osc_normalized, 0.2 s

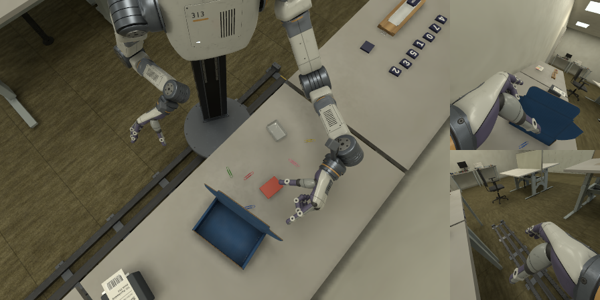R 290 -317 115, 64 -27 -72, -39 -92 0, 96, tips 15 -12 123, 21 106 124, 4 106 125, -13 107 122, -28 104 102. L 649 67 264, -8 -87 -48, -96 19 -19, 72, tips 15 12 123, 15 -105 124, 6 -44 75, -10 -40 70, -21 -39 63. Base. Camera 712 -118 1013, -33 7 -94, 26 96 -2

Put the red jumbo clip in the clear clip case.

[0.000, 0.000, 0.000, 0.000, 0.000, 0.000, -1.00, 0.000, 0.000, 0.000, 0.000, 0.000, 0.000, 0.000, 0.000, 0.000, 0.000, 0.000, 0.000, 0.000, 0.000, 0.000, -0.052, -0.006, -0.061, 0.072, 0.024, 0.049, -0.09, 0.000, -0.063, 0.003, 0.000, 0.090, -0.019, 0.000, 0.000, 0.000, 0.001, 0.002, -0.010, -0.001, -0.003, -0.008, 0.000, 0.000, 0.000]
